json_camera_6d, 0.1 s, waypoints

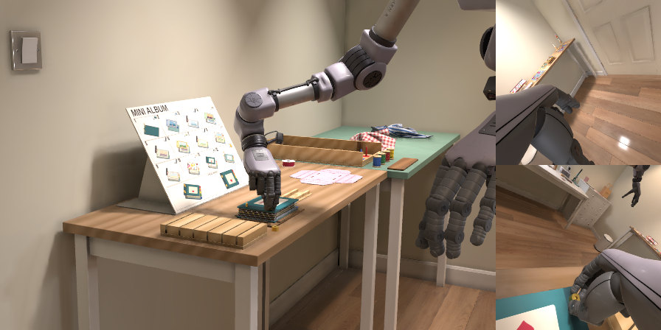R 51 94 1577, 1 99 15, 33 14 -93, 7, tips 15 36 124, 21 59 125, 5 57 125, -12 42 56, -28 39 51. L 239 72 692, -1 98 19, 88 -8 47, 96, tips 15 12 123, 26 -105 124, 5 -106 125, -16 -106 122, -40 -102 103. Base. Camera 439, 1 -98 -19
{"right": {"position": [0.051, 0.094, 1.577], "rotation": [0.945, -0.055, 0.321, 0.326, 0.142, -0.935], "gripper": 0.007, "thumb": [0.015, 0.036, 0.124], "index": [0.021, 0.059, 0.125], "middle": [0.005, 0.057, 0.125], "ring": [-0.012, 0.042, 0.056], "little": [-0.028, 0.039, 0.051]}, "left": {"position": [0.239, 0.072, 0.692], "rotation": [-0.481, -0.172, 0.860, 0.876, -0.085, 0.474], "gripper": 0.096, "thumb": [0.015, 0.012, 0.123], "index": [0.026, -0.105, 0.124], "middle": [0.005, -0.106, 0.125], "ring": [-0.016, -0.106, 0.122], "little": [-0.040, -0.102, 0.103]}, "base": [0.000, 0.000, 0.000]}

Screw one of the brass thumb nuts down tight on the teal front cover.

{"right": {"position": [0.052, 0.094, 1.576], "rotation": [0.983, 0.045, -0.180, -0.184, 0.138, -0.973], "gripper": 0.000, "thumb": [0.016, 0.044, 0.122], "index": [0.021, 0.054, 0.123], "middle": [0.005, 0.053, 0.123], "ring": [-0.012, 0.042, 0.056], "little": [-0.027, 0.039, 0.052]}, "left": {"position": [0.239, 0.073, 0.692], "rotation": [-0.482, -0.170, 0.860, 0.876, -0.084, 0.474], "gripper": 0.096, "thumb": [0.015, 0.012, 0.123], "index": [0.026, -0.105, 0.124], "middle": [0.005, -0.106, 0.125], "ring": [-0.016, -0.106, 0.122], "little": [-0.040, -0.102, 0.103]}, "base": [0.000, -0.001, 0.000]}
